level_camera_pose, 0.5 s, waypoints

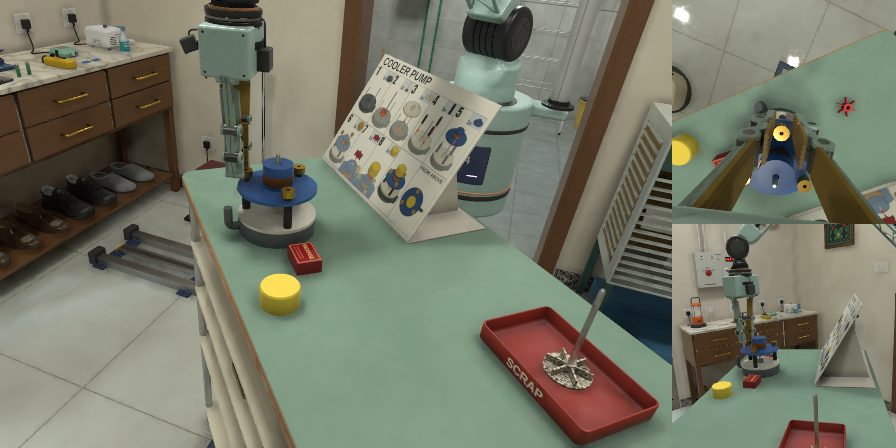R -152 367 830, 0 100 0, 11 0 99, 26. Camera 499, 4 50 86, 100 -8 0
R462592458500600500511500599026

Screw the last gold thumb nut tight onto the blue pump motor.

R470592456500600500511500599026
